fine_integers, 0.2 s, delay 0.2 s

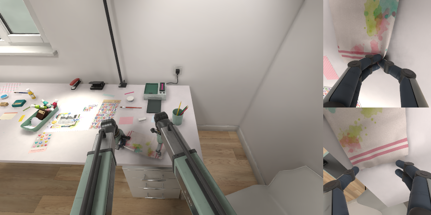R 559 3 777, -5 -7 -100, 87 -50 -1, 84, tips 0 -51 146, 12 50 147, -12 50 147. L 592 266 764, 23 -6 -97, -94 25 -24, 0, tips 0 12 143, 12 2 144, -12 0 145. Camera 44 3 1574, 74 2 -67, 3 -100 0
55874,263,77720,26857,15491,-1249,8394,0,-5093,14553,1151,5000,14667,-1151,5021,14665,59224,26558,76352,-18141,23631,-2884,0,0,1177,14342,1151,171,14441,-1151,38,14486

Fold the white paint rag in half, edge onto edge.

57138,-556,77754,27163,14730,-1512,8469,0,-5103,14534,1152,5064,14646,-1151,5011,14674,59216,26560,76356,-18138,23634,-2885,0,0,-1633,12626,1151,2337,13078,-1152,2252,13076
